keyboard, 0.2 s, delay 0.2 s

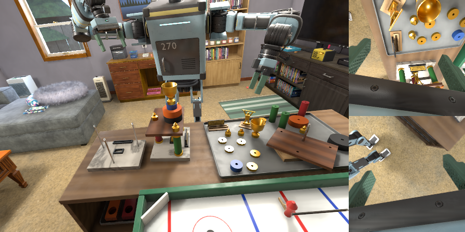R -302 101 861, 20 97 -16, -60 -1 -80, 110. L 313 297 661, -32 93 -15, -20 -23 -95, 110. Base. Camera 1301, -5 52 85, 100 10 0

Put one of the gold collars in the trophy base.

L> a10 r2 s14 k4 e10 l5
